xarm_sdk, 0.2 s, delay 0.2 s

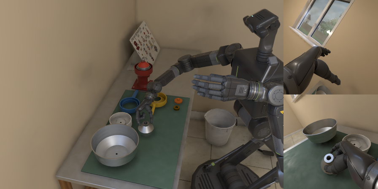R 565 -85 74, -10 74 -67, 99 13 0, 34, tips 15 13 125, 15 80 125, 6 44 74, -9 40 65, -22 39 59. L 416 310 601, 66 -75 -10, -72 -59 -36, 96, tips 15 12 123, 21 -106 124, 4 -106 125, -13 -107 122, -28 -104 102. Base. Camera 718 999 1064, -10 -80 -59, -99 15 -3
right.set_servo_cartesian([565.1, -85.1, 74.0, -179.9, -48.2, 97.2])
right.set_gripper_position(300)
right.move_thumb(14.9, 13.2, 124.6)
right.move_index(14.9, 80.4, 125.1)
right.move_middle(6.0, 43.7, 74.1)
right.move_ring(-9.4, 39.9, 65.4)
right.move_little(-21.5, 39.3, 59.1)
left.set_servo_cartesian([415.6, 309.8, 600.7, -105.4, -67.9, -124.3])
left.set_gripper_position(850)
left.move_thumb(15.0, 12.0, 123.1)
left.move_index(21.1, -105.6, 124.2)
left.move_middle(4.0, -106.2, 125.3)
left.move_ring(-12.6, -106.9, 121.5)
left.move_little(-28.1, -104.4, 102.2)
base.move(0.0, 0.0, 0.0)

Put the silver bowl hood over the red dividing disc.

right.set_servo_cartesian([565.3, -85.1, 74.2, -179.9, -48.2, 97.2])
right.set_gripper_position(203)
right.move_thumb(15.0, 22.0, 124.7)
right.move_index(15.0, 72.1, 125.2)
right.move_middle(6.0, 43.7, 74.2)
right.move_ring(-9.5, 40.4, 64.7)
right.move_little(-21.3, 39.2, 59.0)
left.set_servo_cartesian([415.8, 309.9, 600.6, -105.5, -67.9, -124.2])
base.move(0.0, 0.1, 0.0)
